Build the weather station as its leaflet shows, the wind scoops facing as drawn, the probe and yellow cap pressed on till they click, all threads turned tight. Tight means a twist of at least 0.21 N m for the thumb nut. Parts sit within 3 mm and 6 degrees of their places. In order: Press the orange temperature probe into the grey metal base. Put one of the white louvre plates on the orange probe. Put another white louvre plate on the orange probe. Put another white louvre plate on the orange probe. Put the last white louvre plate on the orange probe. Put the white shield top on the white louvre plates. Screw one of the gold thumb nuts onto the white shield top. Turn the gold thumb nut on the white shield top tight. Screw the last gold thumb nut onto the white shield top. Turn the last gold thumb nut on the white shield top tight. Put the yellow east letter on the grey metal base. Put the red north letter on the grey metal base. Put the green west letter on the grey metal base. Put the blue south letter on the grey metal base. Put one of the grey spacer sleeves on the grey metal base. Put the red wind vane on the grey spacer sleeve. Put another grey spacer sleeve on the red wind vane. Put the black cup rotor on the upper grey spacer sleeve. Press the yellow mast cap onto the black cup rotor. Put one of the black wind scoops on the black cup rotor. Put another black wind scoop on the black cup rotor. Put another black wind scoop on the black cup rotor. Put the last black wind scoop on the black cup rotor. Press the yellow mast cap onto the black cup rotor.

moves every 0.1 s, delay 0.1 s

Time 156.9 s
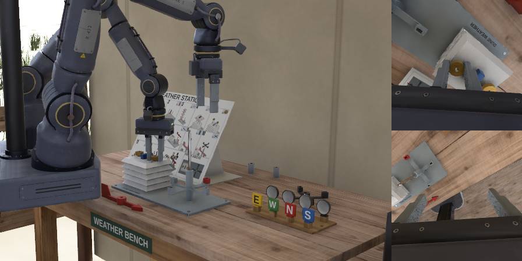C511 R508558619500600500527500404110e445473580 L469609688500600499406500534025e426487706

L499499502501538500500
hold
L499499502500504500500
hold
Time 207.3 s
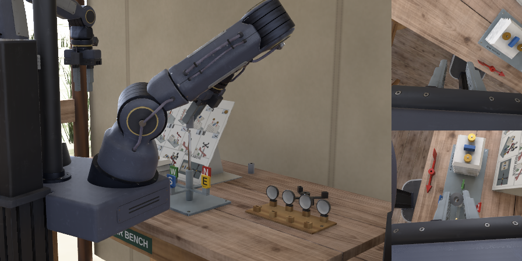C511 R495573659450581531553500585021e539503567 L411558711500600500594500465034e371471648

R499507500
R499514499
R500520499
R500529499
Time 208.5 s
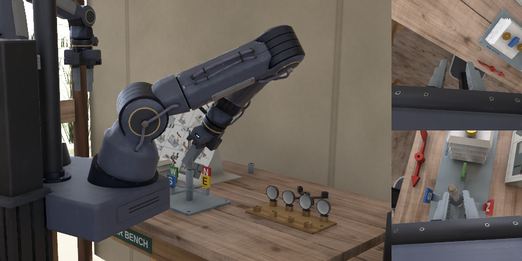C511 R495604660450581531553500585021e547517577 L411558711500600500594500465034e371471648

R500501499
hold
hold
R500501499500500500525
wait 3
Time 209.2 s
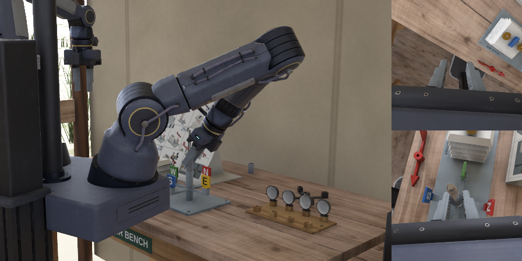C511 R495604660450581531553500585021e548518577 L411558711500600500594500465034e371471648

hold
hold
R501495498
R505490496
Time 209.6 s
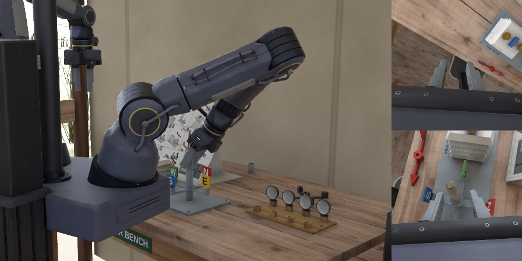C511 R495605659450581531553500585046e548518577 L411558711500600500594500465034e371471648

R508482490
R510474482499501498500
R498476471497502495500
R478487460495504492500e473459483
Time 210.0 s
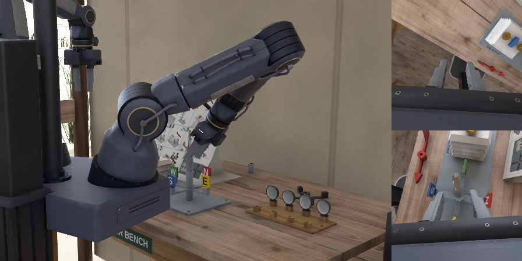C511 R498598656451582531554500584046e546513571 L411558711500600500594500465034e371471648

R461498455493505490500
R455502455491505489500
R454503463491505488500e458455522
R456505477491506489500e470472536
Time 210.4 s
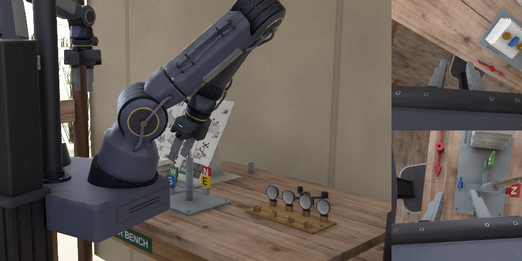C511 R485595639465590526559500581046e531493568 L411558711500600500594500465034e371472648

R457507489491506489500e484490552
R458512506490506490500e494509575
R459516523491506490500e489520591
R461522534491506490500e476526595
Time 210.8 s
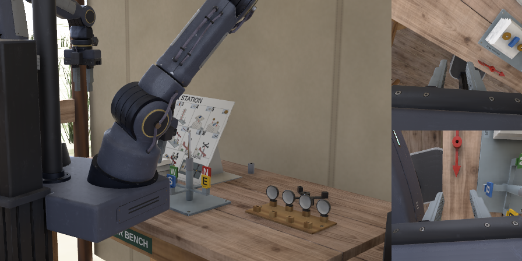C511 R468598633482597516565500576046e523488588 L411558711500600500594500465034e372471648

R461527538492505491500e465529589
R465530537492505492500e462532575
R471531534493504493500e463533560
R481527523496503495500e473527539
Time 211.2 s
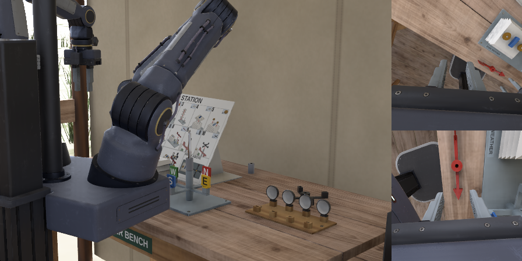C511 R452609648495600504570500571046e510499625 L411558711500600500594500465034e371471648

R490521512
R497511503
R500505500500500500500
hold
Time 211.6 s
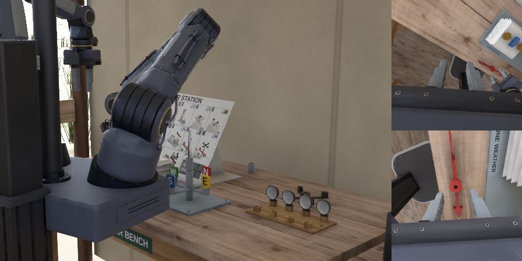C511 R447619655500600500572500569046e502508636 L411558711500600500594500465034e371472648

hold
hold
hold
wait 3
R500507498
